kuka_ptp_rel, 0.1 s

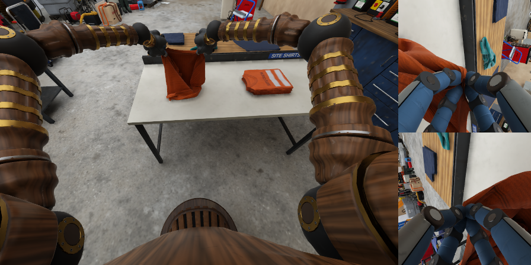R joints 24 105 -111 71 65 -35 -75, 1059 -100 307, 81 15 -57, -53 62 -58, 3, tips 0 -10 180, 11 1 182, -2 13 181, -8 1 182. L joints 28 105 -110 72 66 -33 -78, 1060 151 306, 81 -15 -57, 52 63 57, 9, tips 0 12 180, 15 -2 181, 0 -17 182, -12 0 183. Torso joints 292. Base. Head -5 55. Camera 112 -6 705, 57 -5 -82, -9 -100 0

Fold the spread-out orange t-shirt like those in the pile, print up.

R: GRIP(0.0)
L: PTP_REL {A1 0.28, A2 -0.06, A3 0.05, A4 0.01, A5 0.13, A6 0.15, A7 -0.32}
L: GRIP(0.0)
